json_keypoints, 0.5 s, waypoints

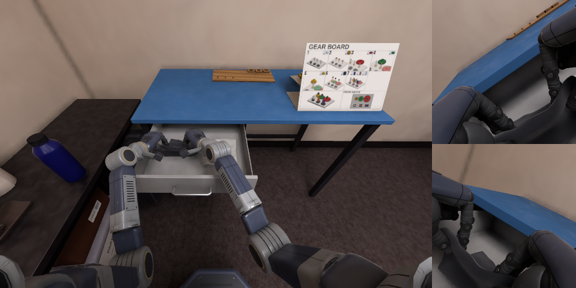R 620 134 784, 26 43 -86, 84 33 42, 1, tips 15 34 126, 25 50 126, 5 51 127, -10 43 56, -22 42 51. L 620 231 783, 40 -18 -90, -90 12 -43, 1, tips 15 -36 125, 25 -51 126, 7 -52 126, -10 -43 56, -22 -42 51. Base. Head 0 46. Camera 114 1 1323, 70 0 -72, 0 -100 0
{"right": {"points": [589.0, 82.5, 888.1, 611.4, 130.6, 779.9, 629.3, 137.7, 788.9], "thumb": [14.9, 34.3, 125.7], "index": [24.7, 50.2, 125.7], "middle": [4.8, 50.9, 127.0], "ring": [-10.1, 43.1, 55.9], "little": [-22.0, 41.8, 50.9]}, "left": {"points": [571.8, 252.5, 890.5, 610.8, 232.3, 778.3, 629.7, 229.8, 787.4], "thumb": [15.0, -35.8, 125.3], "index": [25.3, -51.3, 125.9], "middle": [6.6, -52.3, 126.1], "ring": [-10.0, -42.8, 56.1], "little": [-21.8, -41.7, 51.1]}, "base": [0.0, 0.0, 0.000], "head": [0.002, 0.799]}

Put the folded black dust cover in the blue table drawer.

{"right": {"points": [579.2, 82.6, 878.4, 601.2, 130.7, 770.2, 618.2, 137.4, 778.5], "thumb": [16.7, 54.7, 118.9], "index": [21.8, 40.0, 121.9], "middle": [5.0, 40.2, 121.2], "ring": [-10.3, 43.3, 55.7], "little": [-21.6, 41.8, 50.9]}, "left": {"points": [562.4, 252.4, 881.7, 601.2, 232.1, 769.5, 619.2, 229.7, 778.0], "thumb": [16.1, -55.0, 118.7], "index": [22.0, -42.2, 122.3], "middle": [5.5, -43.1, 121.2], "ring": [-10.2, -43.1, 56.0], "little": [-21.4, -41.7, 51.0]}}
